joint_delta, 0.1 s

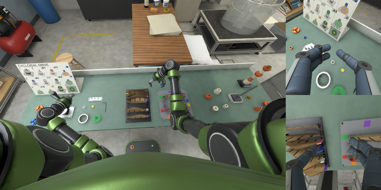R joints 0 18 89 43 -102 101, 574 -146 173, 0 3 -100, -1 -100 -3, 71, tips 0 -45 146, 12 44 147, -12 44 147. L joints 51 -8 121 53 -81 61, 459 505 256, 63 44 -64, 57 -82 0, 13, tips 0 15 145, 12 -14 146, -12 -14 146. Torso joints 834. Base. Camera 98 -4 920, 46 -3 -89, -6 -100 0

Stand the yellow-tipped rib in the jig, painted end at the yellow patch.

R501496486503513488477t500512500i500488500m500488500 L500500500500500500501t500500500i500500500m500500500 B500500500
